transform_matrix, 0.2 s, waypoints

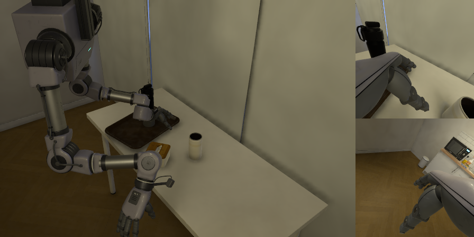R 356 -473 1016, 9 -5 -99, -47 -88 0, 96, tips 15 -12 123, 26 105 124, 5 106 125, -16 106 122, -40 102 103. L 379 306 905, 67 11 -74, 11 -99 -4, 93, tips 15 7 124, 26 -101 126, 5 -101 125, -16 -100 122, -38 -95 107. Base. Camera 511 -1158 1923, -5 83 -56, 100 6 0
right matrix: 0.879 -0.467 0.092 0.356 -0.464 -0.884 -0.049 -0.473 0.104 0.000 -0.995 1.016; gripper: 0.096; thumb: 0.015 -0.012 0.123; index: 0.026 0.105 0.124; middle: 0.005 0.106 0.125; ring: -0.016 0.106 0.122; little: -0.040 0.102 0.103
left matrix: 0.737 0.113 0.666 0.379 0.054 -0.993 0.109 0.306 0.673 -0.045 -0.738 0.905; gripper: 0.093; thumb: 0.015 0.007 0.124; index: 0.026 -0.101 0.126; middle: 0.005 -0.101 0.125; ring: -0.016 -0.100 0.122; little: -0.038 -0.095 0.107
base: 0.000 0.000 0.000

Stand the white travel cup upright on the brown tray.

right matrix: 0.880 -0.467 0.092 0.357 -0.464 -0.884 -0.048 -0.473 0.104 -0.001 -0.995 1.016
left matrix: 0.759 -0.058 0.649 0.412 -0.062 -0.998 -0.018 0.282 0.648 -0.026 -0.761 0.899; index: 0.026 -0.101 0.125; ring: -0.016 -0.101 0.121; little: -0.039 -0.097 0.105
